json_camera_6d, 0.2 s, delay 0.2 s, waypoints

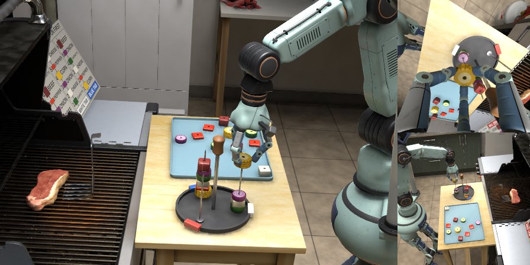R 114 58 1412, -10 88 47, -99 -12 1, 38, tips 0 -26 147, 24 14 147, -24 14 147. Base. Camera 1832, 6 -88 -47
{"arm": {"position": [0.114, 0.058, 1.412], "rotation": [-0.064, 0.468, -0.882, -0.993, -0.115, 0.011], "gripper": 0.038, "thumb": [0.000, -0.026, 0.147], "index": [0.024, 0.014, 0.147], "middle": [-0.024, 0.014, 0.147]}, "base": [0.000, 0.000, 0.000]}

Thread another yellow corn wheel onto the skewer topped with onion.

{"arm": {"position": [0.113, 0.076, 1.422], "rotation": [-0.064, 0.467, -0.882, -0.993, -0.117, 0.010], "gripper": 0.023, "thumb": [0.000, -0.017, 0.144], "index": [0.013, 0.006, 0.142], "middle": [-0.014, 0.009, 0.143]}, "base": [0.000, 0.000, 0.000]}
